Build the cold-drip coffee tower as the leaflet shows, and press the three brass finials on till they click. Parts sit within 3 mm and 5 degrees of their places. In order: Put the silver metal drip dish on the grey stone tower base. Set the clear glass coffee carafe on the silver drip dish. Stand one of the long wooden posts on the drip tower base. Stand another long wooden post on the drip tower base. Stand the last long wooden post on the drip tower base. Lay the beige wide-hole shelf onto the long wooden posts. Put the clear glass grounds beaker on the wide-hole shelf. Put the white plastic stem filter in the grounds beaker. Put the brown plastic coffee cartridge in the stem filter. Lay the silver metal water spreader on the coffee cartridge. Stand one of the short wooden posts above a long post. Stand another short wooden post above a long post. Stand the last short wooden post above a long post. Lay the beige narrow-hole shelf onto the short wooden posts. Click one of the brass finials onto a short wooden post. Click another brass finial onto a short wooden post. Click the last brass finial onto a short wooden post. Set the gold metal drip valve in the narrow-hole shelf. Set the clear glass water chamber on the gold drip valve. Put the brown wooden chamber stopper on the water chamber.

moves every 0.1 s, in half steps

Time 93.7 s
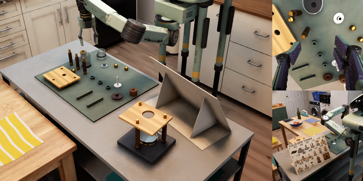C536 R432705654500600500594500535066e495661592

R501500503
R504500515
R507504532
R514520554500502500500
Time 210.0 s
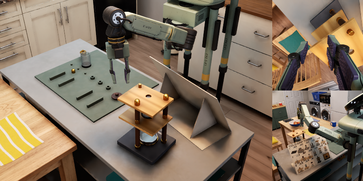C536 R481678522506598483598497518038e550658568

R428514594506516501500
R428514592507516499500
R428514592505516498500
R427514589504516500500
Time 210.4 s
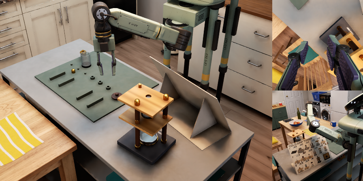C536 R466681541505599486600495506038e543659568

R427512589506516501500
R427512591506516501500
R429514590504514500500
R429514590504514500500
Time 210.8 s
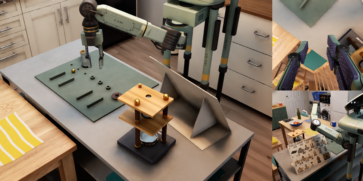C536 R452683560504599489600495495038e532659570

R428512592504516500500
R431512591506516501500
R435512593506516501500
R435512593504516500500
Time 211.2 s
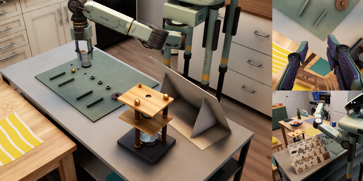C536 R437686579503600492599495484038e518660574

R436512594504514502500
R436514598504514502500
R441516598504516500500
R446526596504516500500
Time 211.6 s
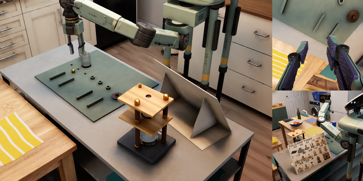C536 R425689599503600494596495473038e504661582

R450538593504514502500
R454556589504514502500
R459568584504514502500
R467576577504512502500
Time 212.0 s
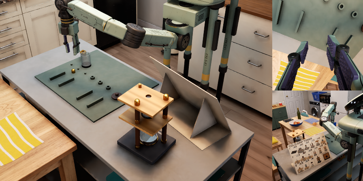C536 R415699618502600496593496463038e494666588

R470582575504510502500
R473586574504510502500
R474586572504510502500
R478586572504510502500
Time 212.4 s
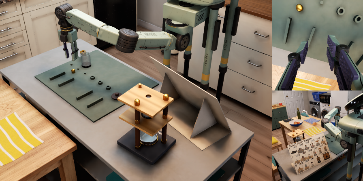C536 R409716633501600498590498457038e486674592

R479586574504510502500
R482584574504510502500
R485578568504510502500
R488562552502508501500
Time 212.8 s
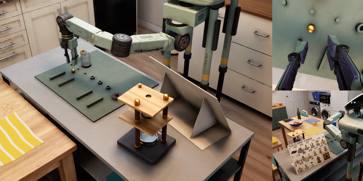C536 R406734648501600500587499450038e480683597

R491542536502506501500
R496520518
hold
hold
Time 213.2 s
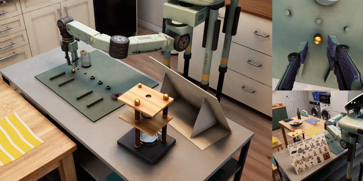C536 R405739652501600500586500448038e477685600

hold
hold
R502500501
hold
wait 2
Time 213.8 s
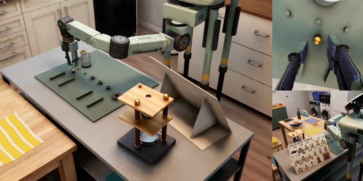C536 R405739653500600500586500448038e478685599

R500510500
R500522500
R500536500
R500542500
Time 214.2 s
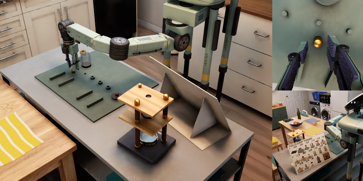C536 R405744653501600500586500448038e477687599

R501536498
R501524498499500502494
R500510500
R500504500500500500476
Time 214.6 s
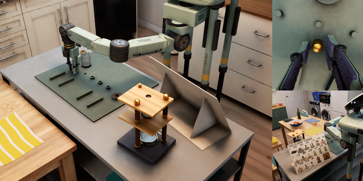C536 R405749653500600500586500448031e478690598

R500502500
R500504500
hold
hold
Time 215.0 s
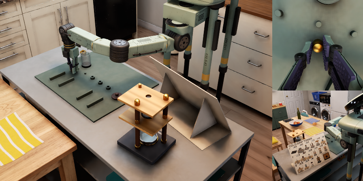C536 R405749652500600500586500448020e477690598

R503486495500498500490
R508464488500496500490
R516434472500494500500
R522416460500492500500
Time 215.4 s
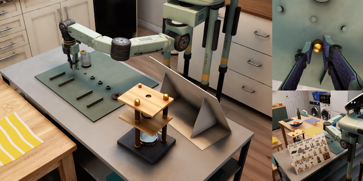C536 R407740649500600500587500451020e479687596

R527404449500490500500
R531400446501490498500
R533400447501488498500
R532398444499488497500
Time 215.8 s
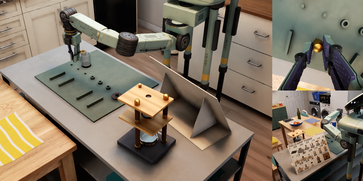C536 R413719638500600501591501458020e487677590

R534402443498488499500
R538408441498486499500
R545420431500484500500
R552430421501482498500
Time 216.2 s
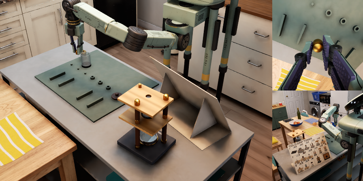C536 R422701624499600500595501468020e497667584

R560450414501482498500
R565466412499480497500
R570478407498478499500
R570482407500478500500
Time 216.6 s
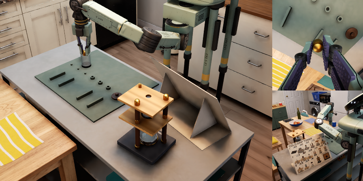C536 R435694606499600500598501482020e512664575

R572482406501478498500
R573482409501478498500
R574482412501478498500
R575482410499478497500
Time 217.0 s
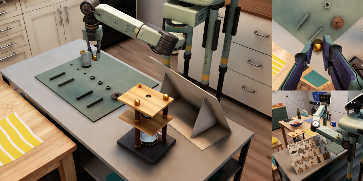C536 R451690587500600501600500498020e530664568

R575482410499480497500e584490488
R574482412498480499500e587480496
R576482413500478500500e583484498
R576482413500478500500
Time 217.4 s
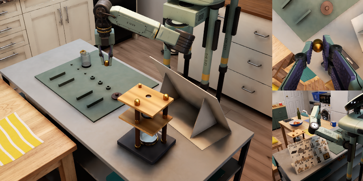C536 R466687568500600501599500513020e547661566

R577482411500478500500
R577480411498478499500
R576480413499478497500
R577482411499478497500
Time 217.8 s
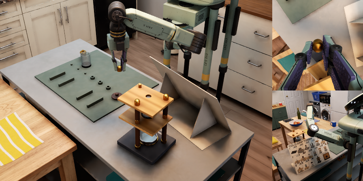C536 R482683550500600501596500528020e560661566

R575484410500478500500
R575484410500478500500e539488512
R572486413498480499500e531482515
R567488417498480499500e522484513
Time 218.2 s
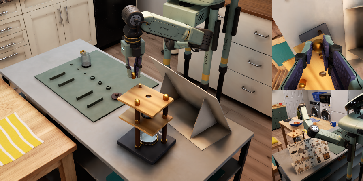C536 R497680531500600501591500542020e568660568

R551496436498484499500
R534500457498490499500
R516502477
R504500491498498499500
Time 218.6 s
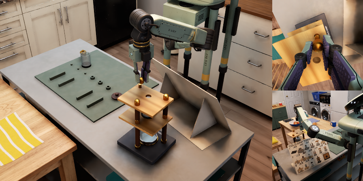C536 R504679523500600500588500548020e570659569

hold
hold
hold
hold
R496508507
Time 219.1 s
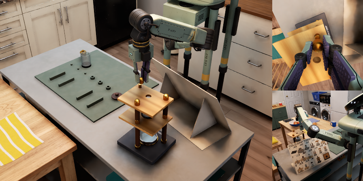C536 R503679523500600500587500548020e570659569

R492514512
R493518510
R497518505
R500520500
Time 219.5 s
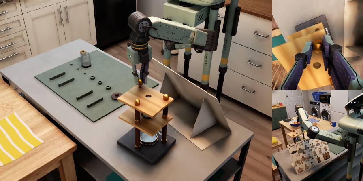C536 R502683525500600500588500548020e571661568

R500520500
R500520500
R500518500
R501518498
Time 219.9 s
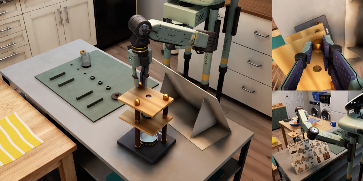C536 R502686525500600500588500548020e572662568

R499524497
hold
hold
hold
R500506496
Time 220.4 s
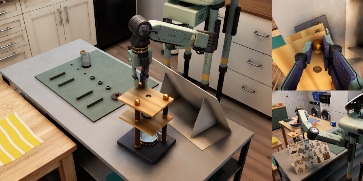C536 R502686525500600499588501548020e573663568

R500494496
R499492497
R499492502500500500500
hold
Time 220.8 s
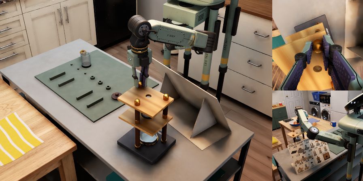C536 R502686525500600501588500548020e572662568

R500496500
hold
R500500500
R500504500500500500514
R500504500
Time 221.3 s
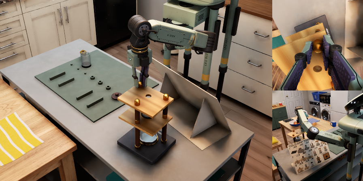C536 R502686525500600501588500548021e572662568

hold
hold
hold
hold
R500484500
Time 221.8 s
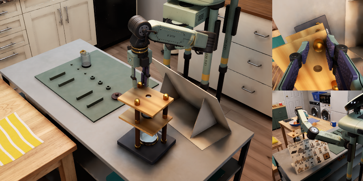C536 R502686525500600501588500548034e572662568

R498466504500500500522
R493454514
R485456531e486470511
R471470555e494474513
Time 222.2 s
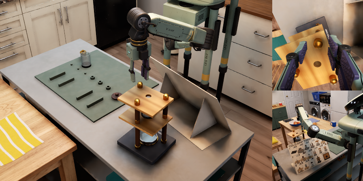C536 R501678528500600501587500548047e569658569

R458490577502500501500e498484508
R448502593504500502500
R444506597505500503500
R440508600
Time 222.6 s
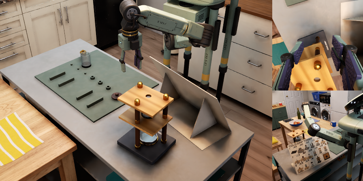C536 R491677545499600502587500548056e568655571

R443508599504500502500
R441508598505500503500
R440506600
R441506598505500503500
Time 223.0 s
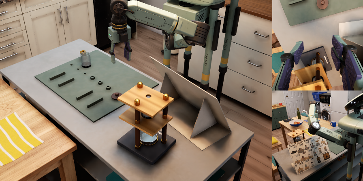C536 R479679566498600504587500549056e563653571

R441508598505500503500
R439508597e445504493
R438508599504500502500e438506494
R438506599505500504500e436504498
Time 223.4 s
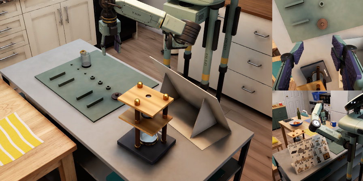C536 R467680586497600506587499549056e552653571

R442506596505500504500e430512497
R444506597e426510502
R441508598505500503500e418514504
R440508600e412516511
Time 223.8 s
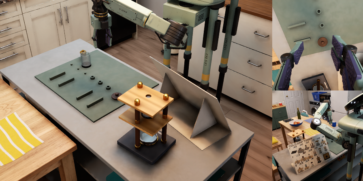C536 R455682606495600509587500549056e536654571

R444508597504500502500
R445508598504502502500
R444506602505500504500e415510528
R444508602505500504500e412516530
